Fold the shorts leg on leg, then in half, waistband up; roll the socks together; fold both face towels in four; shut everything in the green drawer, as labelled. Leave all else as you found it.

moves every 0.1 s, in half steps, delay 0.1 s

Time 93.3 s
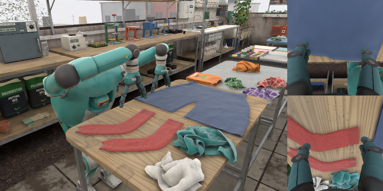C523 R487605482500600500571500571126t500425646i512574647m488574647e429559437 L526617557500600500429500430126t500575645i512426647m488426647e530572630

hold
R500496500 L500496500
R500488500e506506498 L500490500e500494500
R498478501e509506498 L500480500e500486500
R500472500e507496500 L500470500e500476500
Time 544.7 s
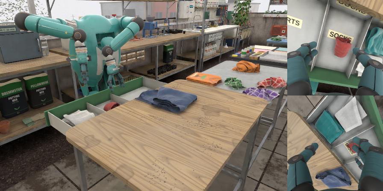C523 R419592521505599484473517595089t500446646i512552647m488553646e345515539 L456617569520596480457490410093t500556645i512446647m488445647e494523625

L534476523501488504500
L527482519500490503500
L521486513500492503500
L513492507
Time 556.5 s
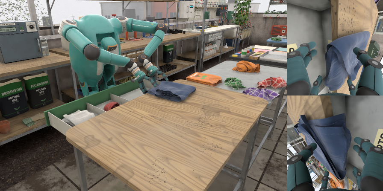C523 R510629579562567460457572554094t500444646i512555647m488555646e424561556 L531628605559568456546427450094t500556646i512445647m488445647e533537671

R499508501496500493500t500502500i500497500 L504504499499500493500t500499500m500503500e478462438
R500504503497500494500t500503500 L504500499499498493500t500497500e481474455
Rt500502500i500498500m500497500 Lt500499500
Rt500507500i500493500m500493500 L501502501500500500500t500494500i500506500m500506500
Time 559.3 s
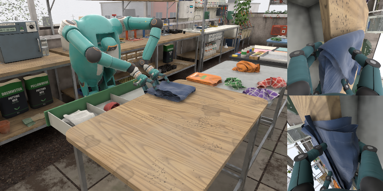C523 R516631574568558454465580549053t500466645i512534646m488537647e425564558 L536629600565559453539420454066t500544646i512461647m488461647e524528651

R497496503t500503500i500497500m500495500 L497498503i500505500m500505500
R497496503m500495500 L497498503t500495500i500505500m500505500
R497496503503500503500t500506499i500494499m500495499 L497496503503500503500t500495500i500505500m500505500
R499494501506498506500t500506499i500494499m500495499 L499496501506500506500t500495500i500505500m500505500
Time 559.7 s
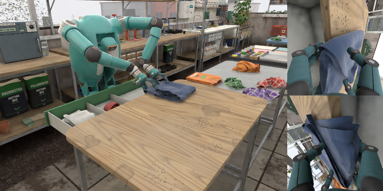C523 R515630575567558454465579549050t500466645i512534647m488534647e425563558 L535629601565560453539421453055t500538646i512466647m488466647e524527652

R500494500507498507500t500505499i500495499m500495499 L501494501507498507500t500495500i500505500m500505500e508486514
R500494500508498509500t500504500i500495500m500496500 L500494503508498509500t500495500i500505500m500505500
R500492503507498510500t500503500m500496500 L500496503510498510500t500495500i500505500m500505500e510488518
R500494503507498510500t500503500i500496500 L500494500508498509500t500495500i500505500m500505500
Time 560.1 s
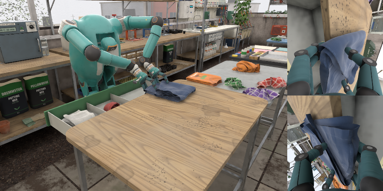C523 R515628576564564459460574553039t500472644i512528646m488529646e425560556 L535628601561566457544426449044t500532646i512472647m488471647e526524655

R500494503510498510500t500504500i500495500m500496500 L501494501508498511500t500495500i500505500m500505500e510490521
R500494500511498511500t500505499i500495499m500496499 L500494500513498516500t500494500i500504500m500505500e515490527
R500494500511496514500t500501501i500498501m500498501 L503494500514498517500t500494500i500505500m500505500e512490527
R499498501511496514500t500502501i500496501m500497501 L504496499514498517500t500494500m500504500e510490521
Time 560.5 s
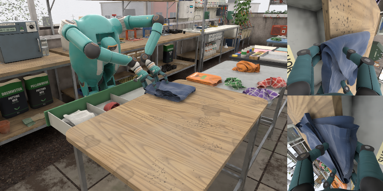C523 R514627576559572465453567557030t500477644i512523646m488525645e425556555 L535627602555575464552435444032t500526646i512477647m488477647e529522660

R500492500513498513500t500502501m500491501 L503492497514496517500t500494500i500505500m500505500e506486514
R499498501514498514500t500504500i500495500m500496500 L500496500515496519500t500498499i500502499m500502499
R500494500511496511500t500504500i500494500m500495500 L501492499514498517500t500488496i500509497m500509497
R500494503508496509500t500504501i500494500m500495500 L503492497513498513500t500479491i500516494m500516494
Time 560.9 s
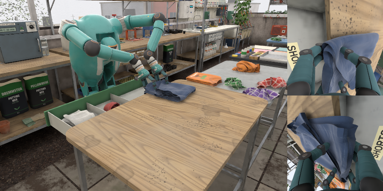C523 R514627577552581473445556562023t500479645i512520647m488520647e426552554 L535625601546585474560449439024t500522646i512481646m488481646e529518661

R500498503506498509500t500504501i500494500 L504496499510498510500t500475489i500519493m500519493
R499498501504500507500t500505500i500494500m500495500 L506496497508498511500t500482492i500514495
R499498501504500504500t500506500m500494500 L506496497506498509500t500489495i500509497m500512496e500498503
Rt500510496i500492497m500493497 L501500499504500504500t500487495i500510497m500510497
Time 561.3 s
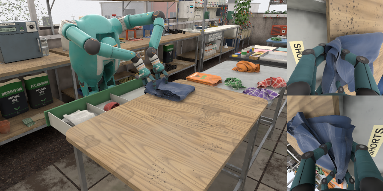C523 R514626577548585477441550564013t500484646i512513647m488515647e426551554 L536624601539590481565458437005t500511642i512490644m488489644e528516661

R500500500t500518492i500486494m500486494 Lt500486494m500511497
R500500500t500519491i500485493m500485494 L500502500t500485493i500511496m500511496
Rt500516492m500488495 Lt500483492i500513495m500513495
Rt500511495i500491496m500492497 Lt500482491i500514494
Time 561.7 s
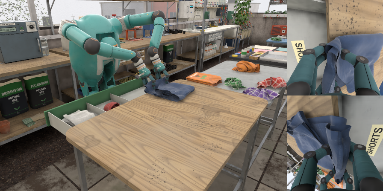C523 R514626577548585478441549564002t500491644i512509646m488510645e426551554 L536624601538591482565460436005t500512643i512490644m488490644e528516661

Rt500507497i500494498m500495498 Lm500514494
Rt500502499i500497500m500498500 Lt500481490i500515494m500515494
Ri500498500
hold
Ri500497499 Lt500480490
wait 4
R500502497
hold
hold
hold
R497498503 L497502506
R491498506501500501500 L491502508
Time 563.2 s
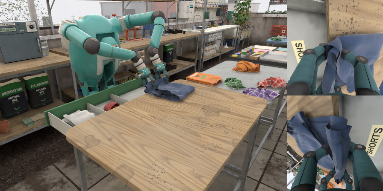C523 R514626577548585478441550564003t500489644i512509646m488510646e426551554 L535624601538591482565460436005t500512643i512490645m488490645e528516661

R489496511t500504499 L489502511
R486496514t500505498i500497498m500496498 L486500514
R483496517t500506497i500496498m500495498 L483500520i500515493
R480496520501498501500t500507497i500495498 L480500522
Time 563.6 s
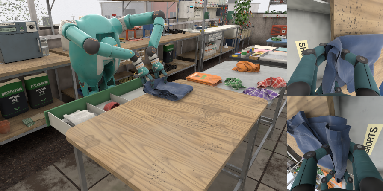C523 R511625580547585479441549564002t500490645i512508645m488510646e425551553 L532624604538591482565460436005t500512643i512490645m488490645e529516663

R476496524t500508497m500494498 L476500524
R471496528503500503500i500494498 L473500527
R469498531t500509496m500493497e500494497 L469500531
R467498532500500503500t500510495i500493497m500492497 L467502532
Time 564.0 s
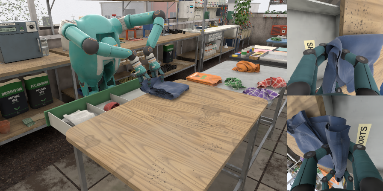C523 R505624586546586480440547564002t500490645i512508646m488510646e424550552 L526624610538591482565460436004t500512643i512490645m488490645e530515665

R467500532501500504500t500511495i500492497 L467502532e501498504
R466504534504500504500t500512495m500491497 L466504534e500500503
R464508532503498503500t500512494i500491496m500491496 L464508532501500501500e501506501
R466510531503498503500t500513494m500490496 L467512532e503512500
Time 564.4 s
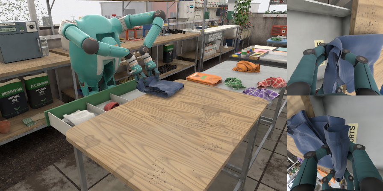C523 R497625593544588482438545565001t500490645i512507646m488509646e424551552 L519625617537591482566460436004t500512643i512490645m488491645e530516666

R470514529504500504500t500514493i500490495m500489495 L470516529503500503500
R473514527503500503500i500489495 L473516527
R477514522t500516492m500488495 L477514522
R480514520503500503500i500488495 L480514520501498501500
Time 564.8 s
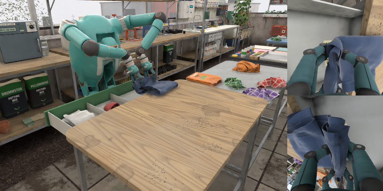C523 R491628599543589483437542565000t500491644i512507645m488509646e424554552 L513628623536592483566462435004t500512643i512490645m488491645e531519666

R483512517t500517491m500487494 L483512517
R486510514501498501500t500518491i500487494 L487510513
R489510511501498501500t500518490i500486494m500486494 L489510511
R491508508t500519489i500485493m500485493 L491508508e497504494
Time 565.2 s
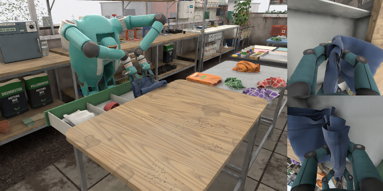C523 R488631603541590485436540565000t500491644i512507645m488509645e423556553 L510630626536592484567463436004t500512644i512490645m488491645e532523666

Rt500520489 L496504504
R497500500i500484493m500484493
Rt500521488i500484492
Rt500522488i500483492m500483492
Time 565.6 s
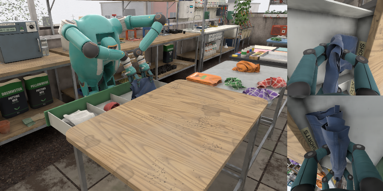C523 R487631603541590485436540565000t500491644i512507645m488508645e423556553 L509631627536592484567463436004t500512644i512490645m488491645e531523665

hold
hold
hold
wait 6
R496502504 L496502504501500501500
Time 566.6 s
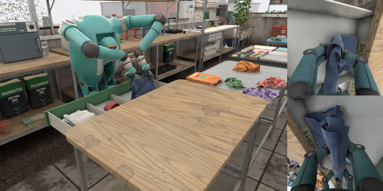C523 R487631603541590485436540565000t500491644i512507646m488508645e423556553 L509631627536592484567463436004t500512644i512490645m488491645e531522665

R493504507501500501500 L493504507
R489508508503500503500 L490508510
R489508508 L490510510501500501500
R486510511503500503500 L487512513
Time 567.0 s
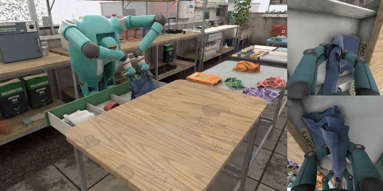C523 R485632605540591486435539566000t500491644i512507646m488508645e423557553 L507632629535593485567464435004t500512644i512490645m488491645e531524665

R483512514503500503500 L484512515503500503500
R480518517503498506500 L481516518503500503500
R479520518503498506500 L479520521503500503500
R477522520504498504500 L477524522504500504500e499522493
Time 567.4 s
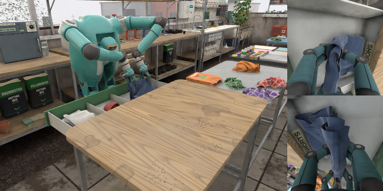C523 R481636609537592489434535566000t500491644i512507646m488508645e423560554 L503636633533593486568467435004t500512644i512490645m488491645e531528665

R476524521506498506500 L479524521503500506500e497520494
R477526520506500506500 L480526522503498506500
R479526518506500506500 L480528522503498506500m500515493
R479528518506498506500 L480528522503500506500
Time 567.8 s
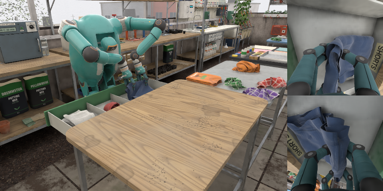C523 R476642613533594493432529567000t500491644i512507646m488508646e422564556 L498641637529595489570471435004t500512644i512490645m488491645e531534664

R480526517504498504500 L483526520501500504500
R483524514503500503500 L486524517501500504500
R487522510503500503500 L489520514501500504500
R490518507t500522487 L491516514e499512499
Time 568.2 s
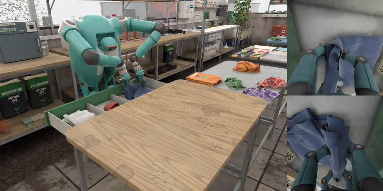C523 R472647617531595496430526567000t500491644i512507646m488508646e421568557 L494646641525596489571474434004t500512644i512490645m488491645e531539666

R491514506501500501500 L493514510503498503500
R491512506503500503500 L494512508
R494510503 L496510507500500503500
R496506501
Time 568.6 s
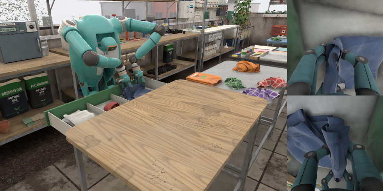C523 R471650618529596497430524567000t500491644i512507646m488508646e420570558 L493649642524597490571476434004t500512644i512490645m488491645e531541665

hold
L501500501
hold
Rt500522488
R501498496t500516491i500488494m500487494 L504500499t500481490i500515494m500514494
R504498493t500503498i500499499m500498499 L506500497t500481491i500514494
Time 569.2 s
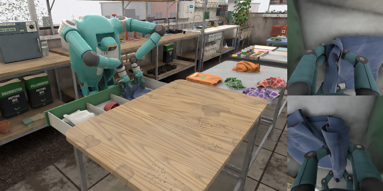C523 R471650618529596497430524567000t500491644i512507646m488508646e420570558 L493649642523597490571476434004t500512644i512490645m488491645e531541665

R506498492t500494501i500507501m500505501 L507500496t500486494i500510496m500509496
R506498492t500493501i500508501m500506501 L507498496t500498499i500500499m500500499
R506498492t500490501i500511501m500509501 Lt500506501i500493501m500493501
R506498494t500494500i500506500m500505500 L504498496t500508502i500492502m500492502
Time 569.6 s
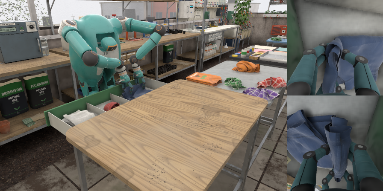C523 R472650617529596497430524567010t500486645i512513646m488513647e420569557 L494649642524597490572476434006t500512644i512489645m488489645e531541666

R503498497t500494500i500507500m500507500 L504498496t500511502i500489502m500489502
R503496497i500503500m500504500 L503496497t500507501i500493501m500493501
Rt500494500i500506500m500506500 L501496499t500506500i500493500m500494500
R501496499 L500496497
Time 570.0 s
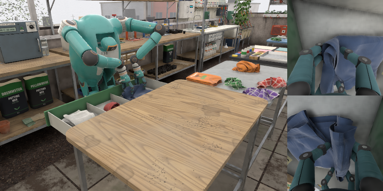C523 R472649616529596497430524567024t500479645i512520647m488520647e420569557 L494649641524597490572476434027t500522646i512479647m488479647e531540666

R500494500 L500494497499500499500i500498500
R500488500499500499500 L500488500
R500482500 L500482500499500499500
R500476500499500499500 L500478500499500499500
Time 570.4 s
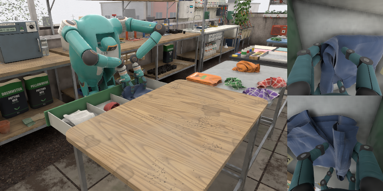C523 R472647616530595496430525567032t500475645i512524647m488524647e421567556 L495647641524596490571475435032t500525645i512476647m488476647e532538666

R500472503497500497500 L499474501499500499500e500478497
R500472500 L500472500499500499500
R500470500 L500472500500500497500
R500472500 L500472500
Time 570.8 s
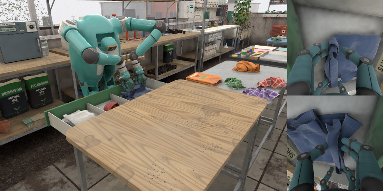C523 R472641616531595495431526567032t500475645i512524647m488524647e422564555 L495641641526596488571473435032t500525645i512476647m488476647e532534666

R497472503499500499500 L496472501499500499500
R496472504 L494472503
R493470507 L494470506e501474501
R491470508 L493470507e500472500
